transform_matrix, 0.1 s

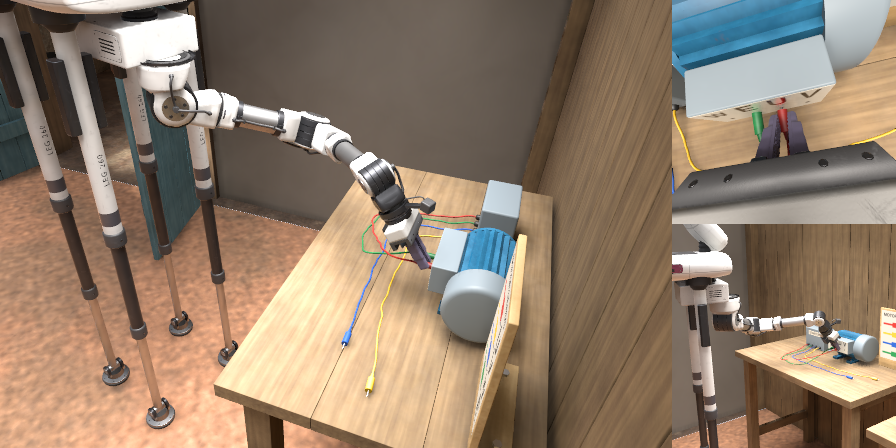R 878 135 94, 55 14 -82, 26 -96 1, 12. Base. Camera 1220 -712 795, -47 68 -57, 81 59 3
matrix: 0.792 0.264 0.551 0.878 0.221 -0.964 0.145 0.135 0.569 0.007 -0.822 0.094; gripper: 0.012
base: 0.000 0.000 0.000

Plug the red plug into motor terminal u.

matrix: 0.787 0.263 0.559 0.888 0.219 -0.965 0.146 0.138 0.577 0.007 -0.817 0.094; gripper: 0.000
